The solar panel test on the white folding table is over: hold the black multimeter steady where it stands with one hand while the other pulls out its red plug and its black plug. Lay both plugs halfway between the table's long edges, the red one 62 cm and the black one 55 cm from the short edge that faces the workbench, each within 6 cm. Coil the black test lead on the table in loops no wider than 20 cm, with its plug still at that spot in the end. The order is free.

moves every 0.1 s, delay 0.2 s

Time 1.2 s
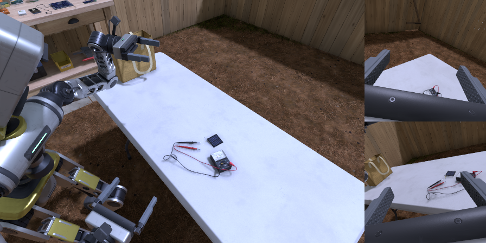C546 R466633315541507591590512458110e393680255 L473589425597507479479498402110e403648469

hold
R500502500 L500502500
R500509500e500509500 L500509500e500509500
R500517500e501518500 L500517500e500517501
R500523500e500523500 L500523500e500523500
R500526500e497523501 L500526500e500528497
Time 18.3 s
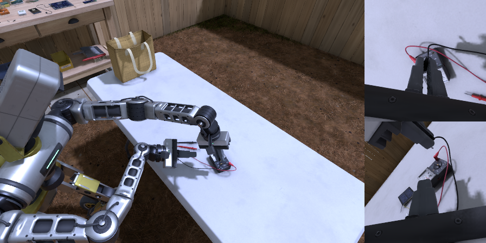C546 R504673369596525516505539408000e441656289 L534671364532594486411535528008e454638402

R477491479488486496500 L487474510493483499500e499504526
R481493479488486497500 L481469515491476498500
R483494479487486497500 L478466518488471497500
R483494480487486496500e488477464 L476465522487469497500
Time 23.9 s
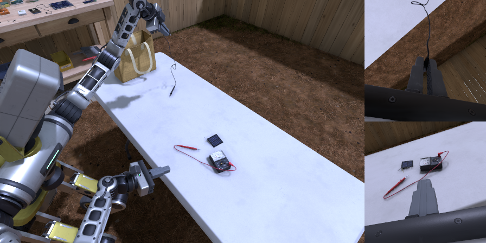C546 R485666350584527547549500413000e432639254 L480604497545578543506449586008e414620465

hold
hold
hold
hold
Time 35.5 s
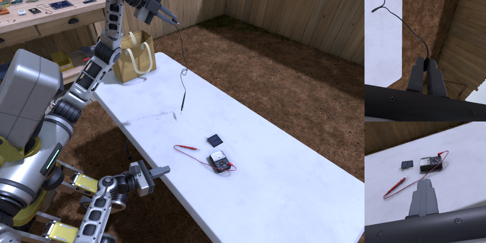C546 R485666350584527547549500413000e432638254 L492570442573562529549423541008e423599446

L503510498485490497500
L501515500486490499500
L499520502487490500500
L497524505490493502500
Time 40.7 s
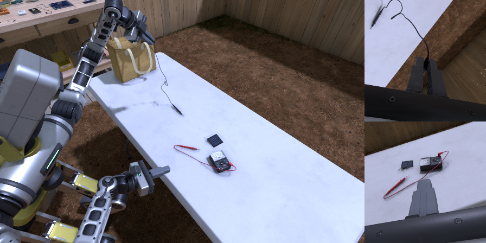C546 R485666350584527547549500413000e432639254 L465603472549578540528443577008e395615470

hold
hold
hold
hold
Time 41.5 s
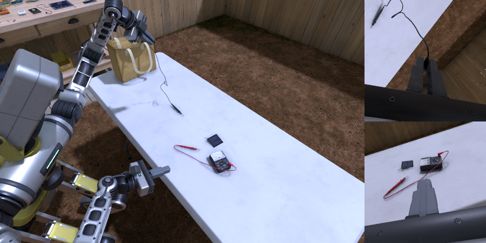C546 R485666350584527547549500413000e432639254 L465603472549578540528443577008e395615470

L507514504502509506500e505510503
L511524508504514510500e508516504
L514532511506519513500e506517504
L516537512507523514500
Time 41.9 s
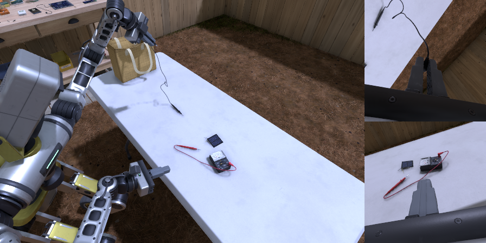C546 R485666350584527547549500413000e432638254 L467607473548580537539443573008e397618472

L517538512507525515500
L516536513508526516500
L514533513509528516500
L511528511509529514500
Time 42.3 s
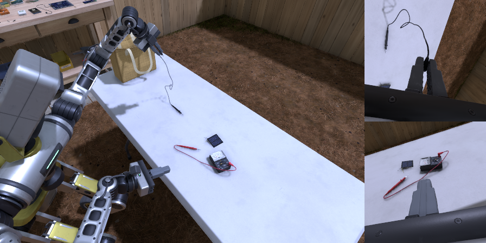C546 R485666350584527547549500413000e432639254 L474623478541586530572449547008e399624473

L508522509509529513500
L506516508510530512500
L503511507510531510500
L501508507510531510500
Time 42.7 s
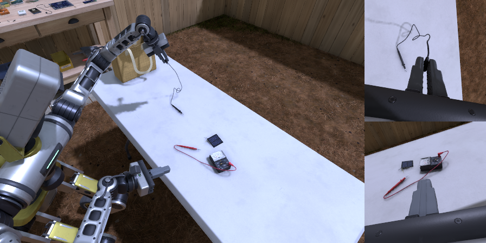C546 R485666350584527547549500413000e432639254 L479635483533591525594466498008e401625473

L501507507510531510500e499498500
L501506506510531510500
L500506506510531509500
L501507506510531509500
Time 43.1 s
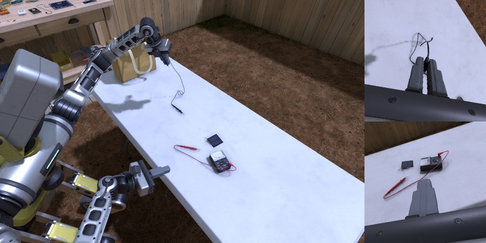C546 R485666350584527547549500413000e432638254 L479638486531592524588482457008e401625473

L502507505510530509500
L503507502510531509500
L504508498509531509500
L507510493509531509500
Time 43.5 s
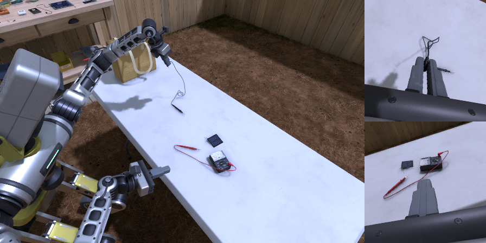C546 R485666350584527547549500413000e432638254 L480641488529593524555504417008e401626473

L510511489509532508500
L513512484509532507500e504497498
L515513480509532507500e504495497
L516513478508532507500
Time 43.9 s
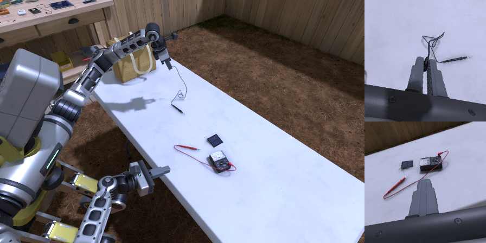C546 R485666350584527547549500413000e432638254 L483645485528593523516519403008e403625472

L517515477508532507500
L517514477508532506500
L516514476508532506500
L516514476508532506500
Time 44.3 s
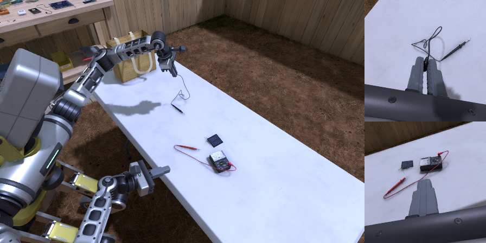C546 R485666350584527547549500413000e432638254 L490652475529593521467531411008e407624470

L515516478508532506500
L510518481510531506500
L505521484511531505500e502501499
L498524488512531504500
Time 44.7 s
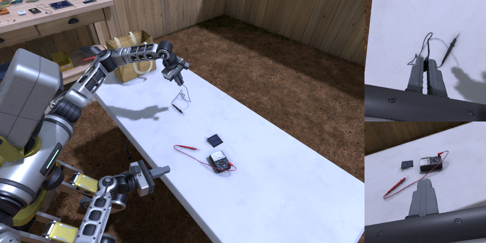C546 R485666350584527547549500413000e432638254 L497659464530594519423535447008e412623468

L492527492514531503500
L486531498515530502500
L482533502516529501500
L481532506515529501500
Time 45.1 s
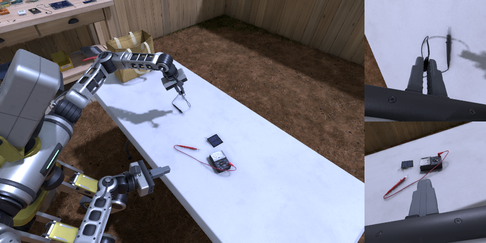C546 R485666350584527547549500413000e432639254 L494671461535591524407537495008e407628471

L481529509514529502500
L483524513513529503500
L485518517512528503500
L488513519510525504500
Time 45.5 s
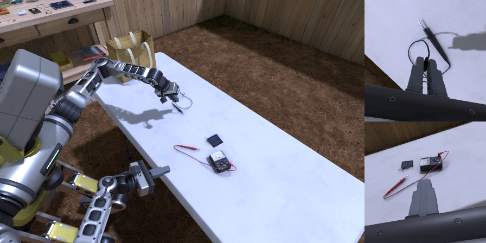C546 R485666350584527547549500413000e432639254 L486684465544586525415531543008e395640476

L490510520509523504500
L492507520508521504500
L493505520507520504500
L493504519507519505500
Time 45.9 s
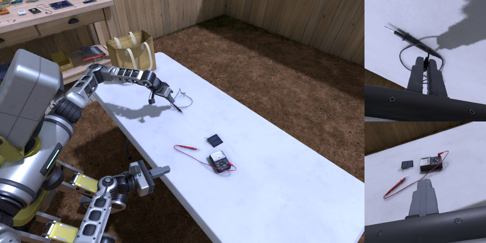C546 R485666350584527547549500413000e432639254 L482688472548585521432520571008e385648477

L494504519506519504500
L495504516505515503500
L496503511504511503500
L498501505
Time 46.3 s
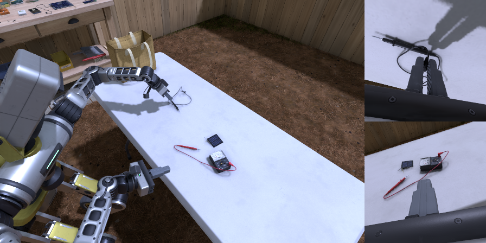C546 R485666350584527547549500413000e432639254 L479690480548586516454509589008e381651477

L499500502
L500500500500500500500
L500500500
hold
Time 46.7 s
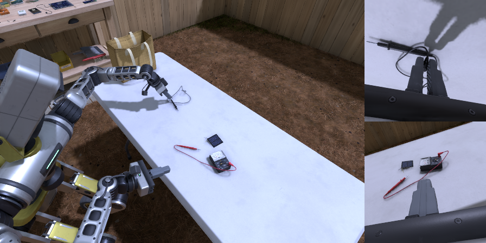C546 R485666350584527547549500413000e432639254 L478690482547587515461506592008e381651477

hold
L503499505501496502500
L506499511501491504500
L508499516502488507500
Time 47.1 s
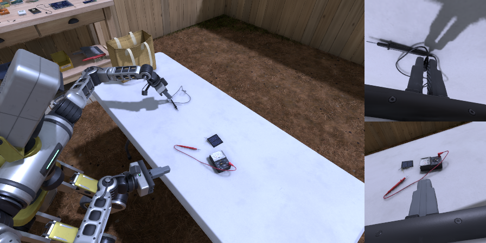C546 R485666350584527547549500413000e432639254 L479690483546587516459505591008e382650477

L508498519502486508500
L509497520502484508500
L509497520502484508500
L509497519503484508500
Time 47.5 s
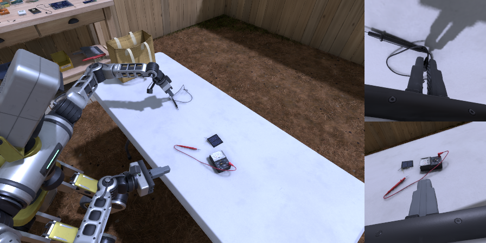C546 R485666350584527547549500413000e432639254 L482690490534591525443499582008e393642477

L509498517502483509500
L507502509501481510500
L505506499500481511500
L502508489499483510500
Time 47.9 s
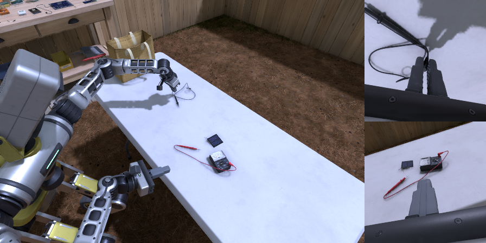C546 R485666350584527547549500413000e432639254 L486689498514593533425488565008e409634471

L500509482498486508500
L499507479498490505500
L500505478498494503500
L499503477
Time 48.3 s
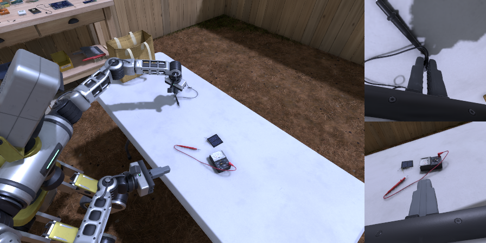C546 R485666350584527547549500413000e432639254 L487692492493594532414478546008e420632465

L499501477498499500500
L499500477
L500500478
L500500477499500499500
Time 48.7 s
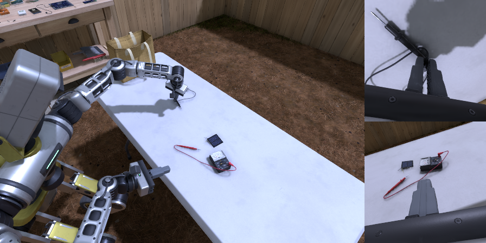C546 R485666350584527547549500413000e432639254 L486693481490595529412478543008e420632465

L499500477
L499500478498500499500
L500500478
L500500481e501495498
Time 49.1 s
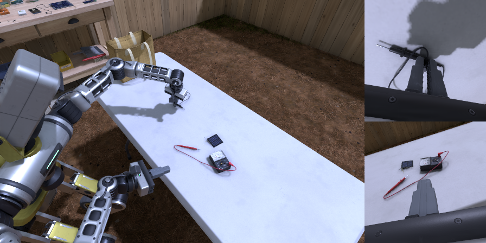C546 R485666350584527547549500413000e432639254 L486693472491595529412479543008e420632465

L500501484499500500500
L500500491
hold
hold
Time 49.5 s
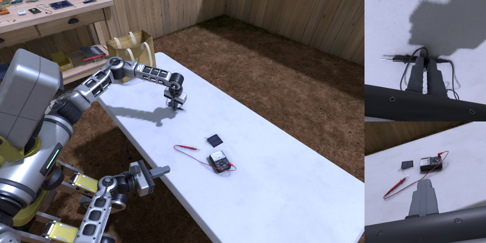C546 R485666350584527547549500413000e432638254 L486693465492596527412480543008e421630464

L497495502498497499500
L493490504495493498500
L488488508492488496500
L484488512489483495500
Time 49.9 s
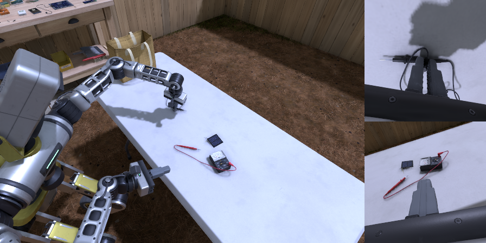C546 R485666350584527547549500413000e432639254 L485691465492597523410483539008e418630466

L482489515488481494500
L482491516488480494500
L482492516488480493500
L482494517489480493500
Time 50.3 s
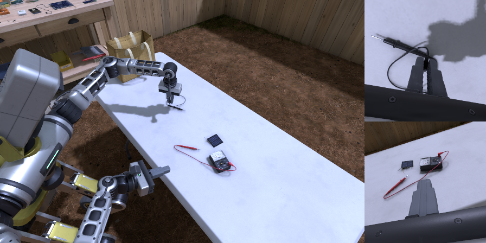C546 R485666350584527547549500413000e432639254 L477686471497600504401496515008e407634472

L484496519490481493500
L485499520491482493500
L486501522492483492500
L486501522492484492500
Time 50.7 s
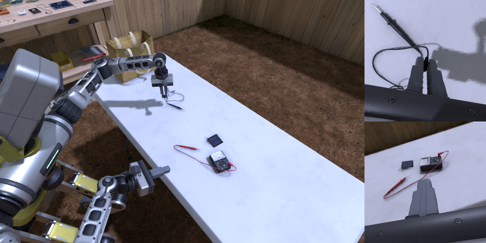C546 R485666350584527547549500413000e432639254 L470684479509599489401508485008e394641476

L486501522493484492500
L487501521493484493500
L490501517494487495500e486514500
L493501512496492496500
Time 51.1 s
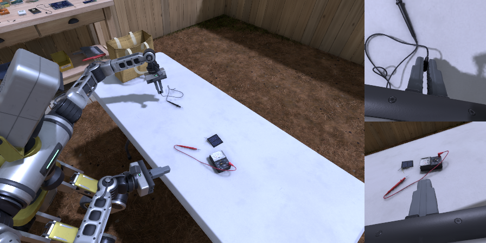C546 R485666350584527547549500413000e432639254 L464685488523596483408515463008e383648478

L496501506499496498500
L499500502
hold
L500500500500500500500
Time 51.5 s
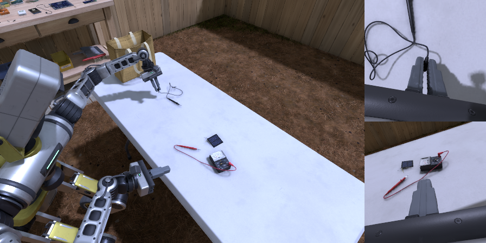C546 R485666350584527547549500413000e432639254 L462685492529594481414518453008e380651477

hold
hold
hold
hold
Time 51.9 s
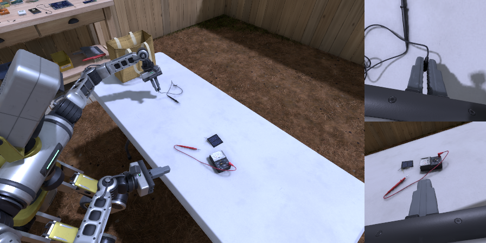C546 R485666350584527547549500413000e432639254 L462685492529594481414518453008e380651477

hold
hold
hold
hold
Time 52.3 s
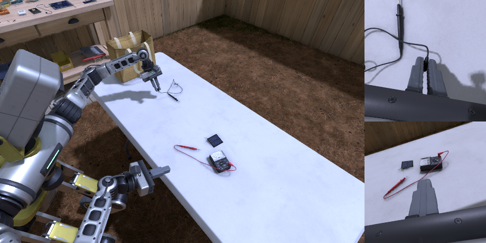C546 R485666350584527547549500413000e432639254 L462685492529594481414518453008e380651477

hold
hold
hold
hold
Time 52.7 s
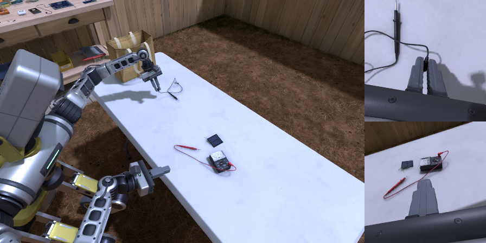C546 R485666350584527547549500413000e432639254 L462685492529594481414518453008e380651477

hold
hold
hold
hold
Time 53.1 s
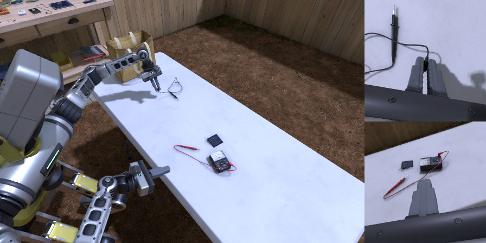C546 R485666350584527547549500413000e432639254 L462685492529594481414518453008e380651477

hold
hold
hold
hold
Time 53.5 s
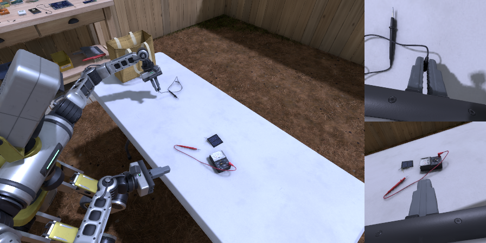C546 R485666350584527547549500413000e432639254 L462685492529594481414518453008e380651477

hold
hold
hold
hold
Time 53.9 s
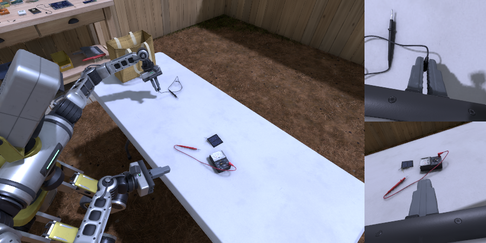C546 R485666350584527547549500413000e432639254 L462685492529594481414518453008e380651477

hold
hold
hold
hold
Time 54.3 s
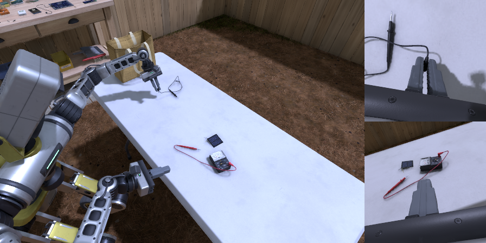C546 R485666350584527547549500413000e432639254 L462685492529594481414518453008e380651477

hold
L507499502503503500500
L516498505507507500500
L526498507512512500500
L533497509516516500500
